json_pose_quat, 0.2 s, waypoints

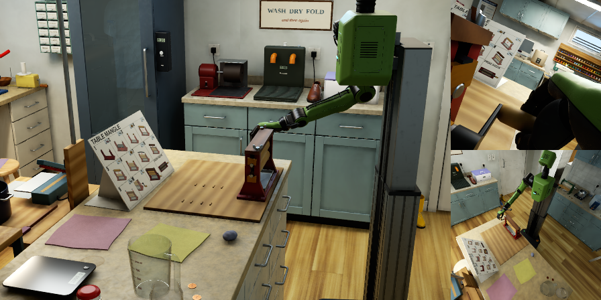R 415 -331 108, 47 14 -87, 88 -17 45, 9, tips 15 36 122, 24 62 125, 6 58 124, -10 42 56. Base. Camera 395 1917 889, 6 -94 -34, -100 -7 -1
{"arm": {"position": [0.415, -0.331, 0.108], "rotation": [0.107, 0.730, 0.634, 0.231], "gripper": 0.009, "thumb": [0.015, 0.036, 0.122], "index": [0.024, 0.062, 0.125], "middle": [0.006, 0.058, 0.124], "ring": [-0.010, 0.042, 0.056]}, "base": [0.000, 0.000, 0.000]}

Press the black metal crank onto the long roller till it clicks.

{"arm": {"position": [0.411, -0.331, 0.092], "rotation": [0.111, 0.728, 0.636, 0.231], "gripper": 0.000, "thumb": [0.016, 0.039, 0.122], "index": [0.023, 0.055, 0.123], "middle": [0.006, 0.056, 0.123], "ring": [-0.010, 0.044, 0.055]}}
